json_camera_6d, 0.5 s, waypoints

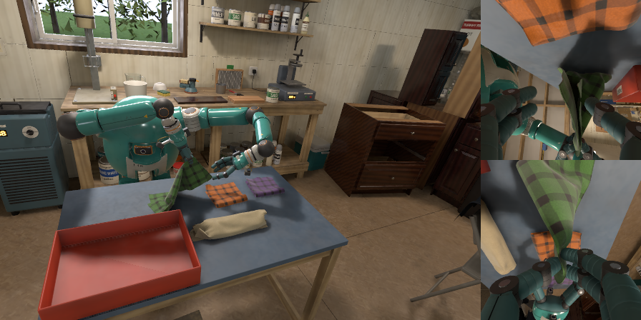R -198 2 1041, 28 75 59, -43 -46 78, 0, tips 0 -7 143, 12 8 145, -12 8 145. L -104 52 1120, -89 42 15, 8 47 -88, 57, tips 0 38 146, 12 -37 146, -12 -37 147. Base. Camera 689, 11 -88 -46
{"right": {"position": [-0.198, 0.002, 1.041], "rotation": [-0.861, 0.469, -0.195, -0.426, -0.458, 0.780], "gripper": 0.000, "thumb": [0.000, -0.007, 0.143], "index": [0.012, 0.008, 0.145], "middle": [-0.012, 0.008, 0.145]}, "left": {"position": [-0.104, 0.052, 1.120], "rotation": [0.440, 0.776, 0.452, 0.078, 0.468, -0.880], "gripper": 0.057, "thumb": [0.000, 0.038, 0.146], "index": [0.012, -0.037, 0.146], "middle": [-0.012, -0.037, 0.147]}, "base": [0.000, 0.000, 0.000]}

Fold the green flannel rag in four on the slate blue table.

{"right": {"position": [-0.198, 0.002, 1.041], "rotation": [-0.861, 0.470, -0.195, -0.426, -0.458, 0.780], "gripper": 0.000, "thumb": [0.000, 0.009, 0.134], "index": [0.012, -0.006, 0.138], "middle": [-0.012, -0.005, 0.139]}, "left": {"position": [-0.118, 0.058, 1.117], "rotation": [0.432, 0.832, 0.349, -0.150, 0.447, -0.882], "gripper": 0.058, "thumb": [0.000, 0.038, 0.146], "index": [0.012, -0.037, 0.146], "middle": [-0.012, -0.037, 0.147]}, "base": [0.000, 0.000, 0.000]}
